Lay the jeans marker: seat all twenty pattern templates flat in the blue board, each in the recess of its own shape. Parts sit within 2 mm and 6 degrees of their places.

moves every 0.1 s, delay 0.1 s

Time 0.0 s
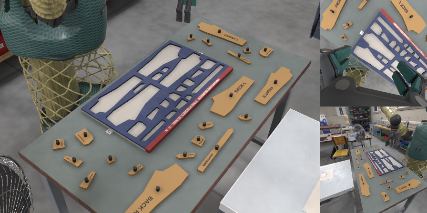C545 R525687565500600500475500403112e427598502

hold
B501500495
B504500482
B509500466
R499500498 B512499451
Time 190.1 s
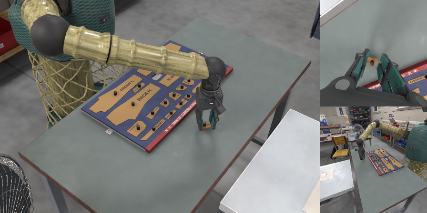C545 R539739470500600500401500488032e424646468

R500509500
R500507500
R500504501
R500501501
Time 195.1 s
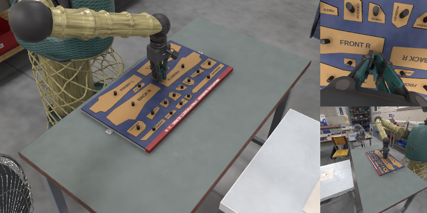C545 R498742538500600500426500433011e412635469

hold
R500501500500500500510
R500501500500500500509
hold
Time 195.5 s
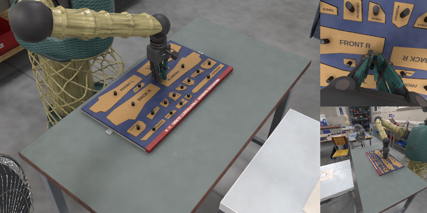C545 R498742538500600500426500433020e413635469

hold
R500498500
R500493501
R499484502500500500512
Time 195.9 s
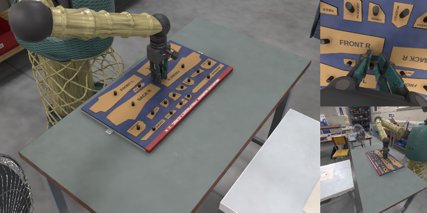C545 R498741538500600500426500433020e412635469

R498476503e491490502
R495469506e488488503
R491463510e485484505
R490461512e485483507
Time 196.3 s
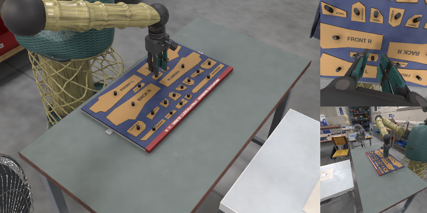C545 R496730540500600500426501433032e409630470

R490465511e487484506
R492473509e491488505
R495482506e494492504
R497490503e496497502
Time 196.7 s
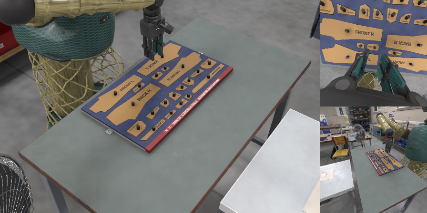C545 R492716544501600500426501433032e402624472

R499495501e499499501
Re501500500
hold
hold
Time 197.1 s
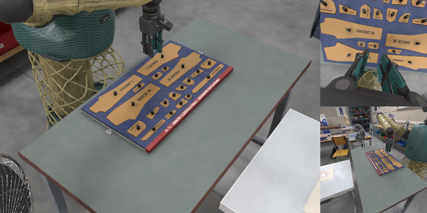C545 R492714545500600500426500433032e401623473

hold
hold
hold
hold
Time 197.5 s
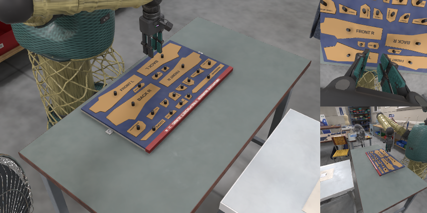C545 R492714545500600500426500433032e401623473

hold
hold
hold
hold
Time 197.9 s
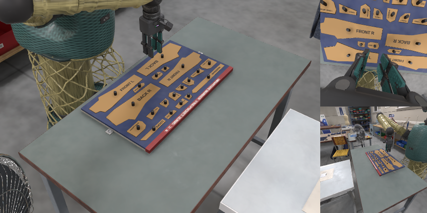C545 R492714545500600500426500433032e401623473

done
